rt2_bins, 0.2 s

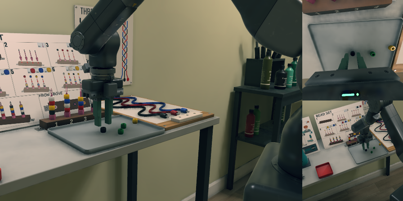R 605 -75 38, 0 0 -100, -27 -96 0, 25. Camera 96 579 272, 47 -86 -20, -88 -48 3

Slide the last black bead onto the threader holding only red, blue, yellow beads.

0 128 128 121 128 128 128 197
